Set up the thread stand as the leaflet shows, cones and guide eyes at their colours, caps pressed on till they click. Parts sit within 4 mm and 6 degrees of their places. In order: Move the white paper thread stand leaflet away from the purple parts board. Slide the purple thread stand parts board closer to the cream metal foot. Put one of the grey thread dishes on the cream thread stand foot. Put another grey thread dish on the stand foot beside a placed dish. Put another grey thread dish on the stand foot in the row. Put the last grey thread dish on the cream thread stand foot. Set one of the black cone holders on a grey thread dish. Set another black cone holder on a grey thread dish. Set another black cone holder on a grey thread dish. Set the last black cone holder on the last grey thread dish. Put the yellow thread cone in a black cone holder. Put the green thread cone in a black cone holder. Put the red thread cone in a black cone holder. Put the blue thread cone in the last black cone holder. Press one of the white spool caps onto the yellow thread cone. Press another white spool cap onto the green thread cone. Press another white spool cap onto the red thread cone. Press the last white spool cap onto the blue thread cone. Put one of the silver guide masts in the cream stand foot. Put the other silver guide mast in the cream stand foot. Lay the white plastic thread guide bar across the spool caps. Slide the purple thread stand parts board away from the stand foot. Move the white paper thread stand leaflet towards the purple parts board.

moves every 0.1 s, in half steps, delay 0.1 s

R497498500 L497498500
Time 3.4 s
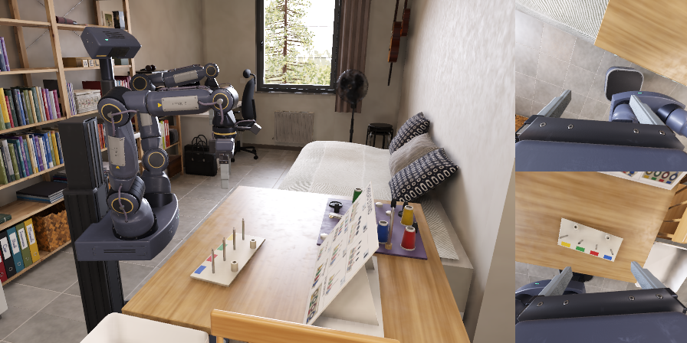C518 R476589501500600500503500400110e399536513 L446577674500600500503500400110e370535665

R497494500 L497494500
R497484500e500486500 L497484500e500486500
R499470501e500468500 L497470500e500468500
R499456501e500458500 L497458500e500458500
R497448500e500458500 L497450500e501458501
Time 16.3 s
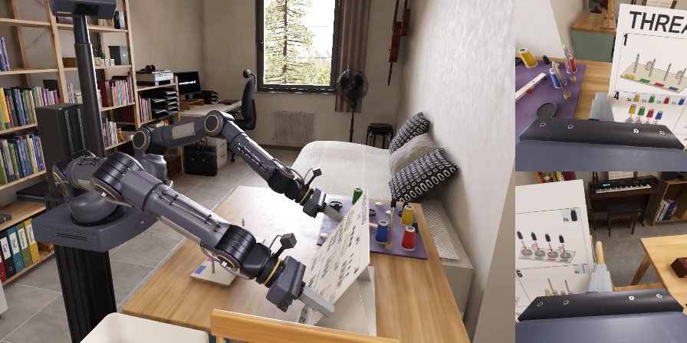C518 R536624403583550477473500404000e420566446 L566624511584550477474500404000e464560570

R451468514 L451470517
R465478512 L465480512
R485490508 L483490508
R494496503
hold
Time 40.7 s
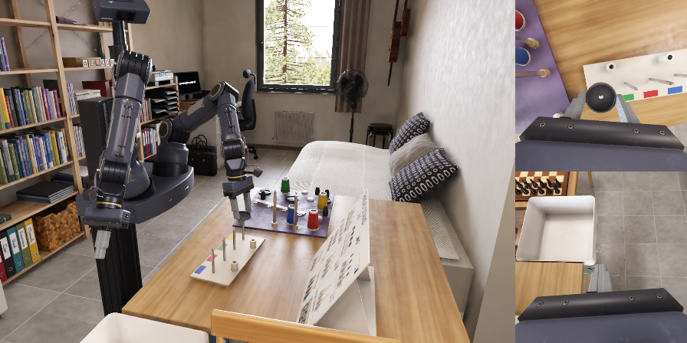C518 R394630461491585447401500517000e408511528 L486635540514599490442500419055e465540614

L500516503
L497510503
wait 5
L497502503
L496500501
hold
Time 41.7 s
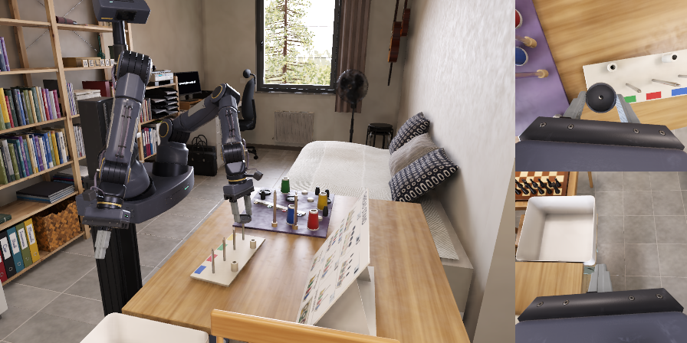C518 R394630461491585447401500517000e408511528 L487637540514598490442500419055e466542614

L496500501
hold
hold
L497500503
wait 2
L497516503
L497532503
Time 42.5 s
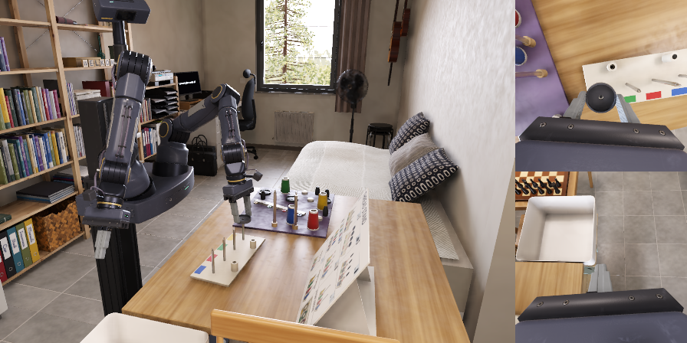C518 R394630461491585447401500517000e408510528 L486638540514598490442500419055e466542614

L497550503
L499558501
L497558503
L497550503
L499534501
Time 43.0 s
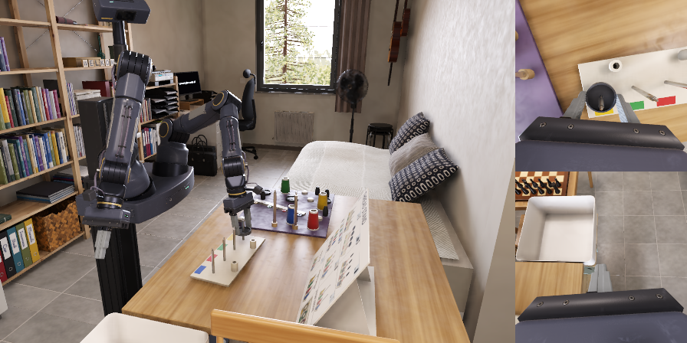C518 R394630461491585447401500517000e408510528 L486651540514599490442500419055e468549610

L499520501500500500510
L499508501
hold
L500498503
hold
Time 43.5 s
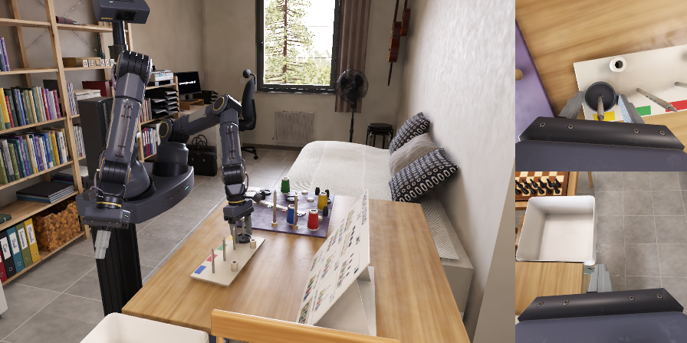C518 R394630461491585447401500517000e408510528 L486656540514599490442500419065e468552608

L500498503
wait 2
L500474503
L500448503
L502420509e498460531
L507406520e499454544
L519402539
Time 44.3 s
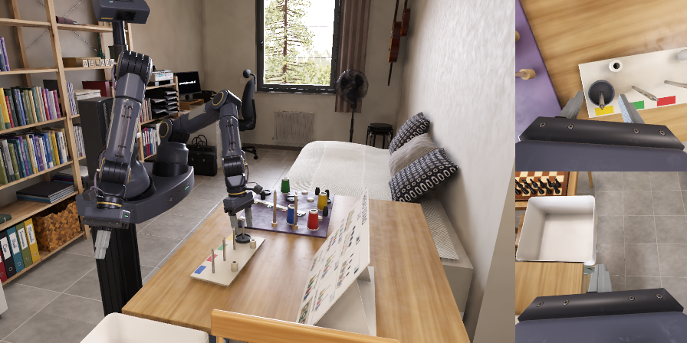C518 R394630461491585447401500517000e408510528 L487646541514599490442500419065e468546612

L528412555
L540438574
L547468587
L550494595500500500500
L549510596
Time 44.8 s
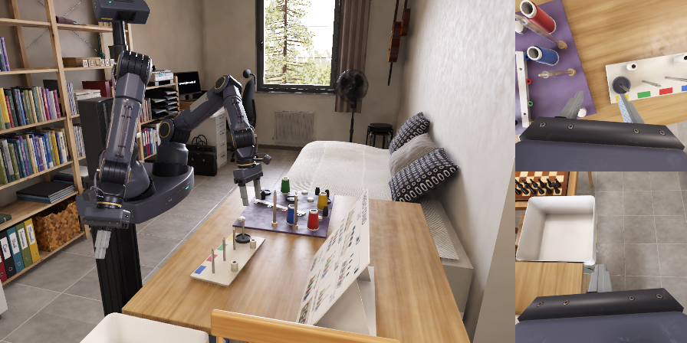C518 R394630462491585447401500517000e408511528 L496627557514599490442500419065e468534630

L549522596e519504569
L552528596
L550530595
L552530596500500500513
L552530596
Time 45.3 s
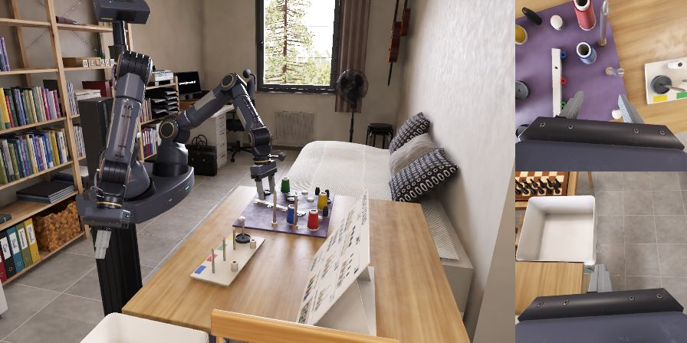C518 R394629462491585447401500517000e408511528 L510633583514599490442500419065e472534649

L549530596
L549530596e513524559
L549530593e513528559
L550530595
L552530593
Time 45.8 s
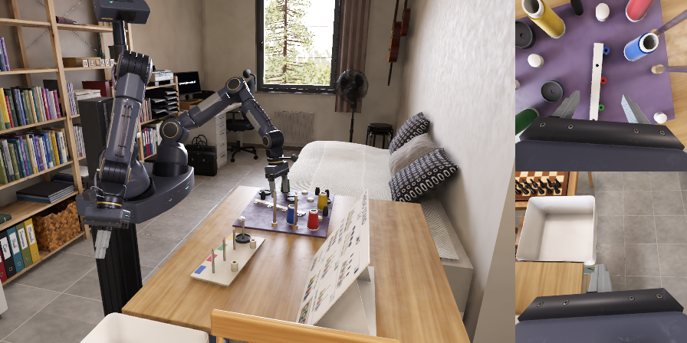C518 R394629462491585447401500517000e408511528 L524642608514599490441500419078e475539665

L549528590
L542526583
L531520564
L522512542
L510504520
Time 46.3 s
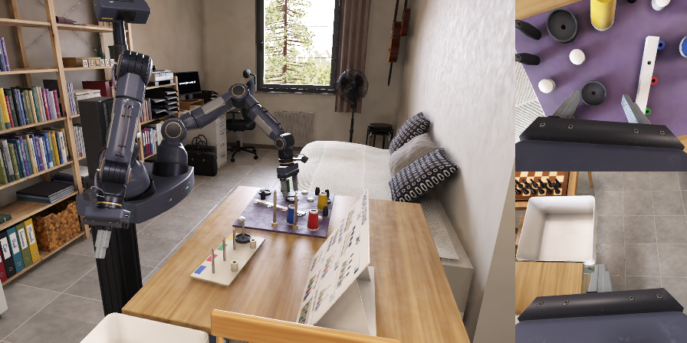C518 R394629462491585447401500517000e408510528 L536650631514599490441500419078e477547677

hold
hold
hold
hold
L499498499
L497498497
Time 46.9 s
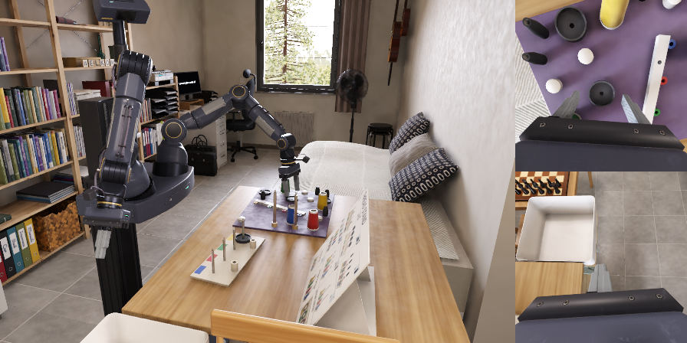C518 R394629462491585447401500517000e408510528 L538650634514599490442500419078e477548678

hold
hold
hold
L499514499
L499528499
L499532499
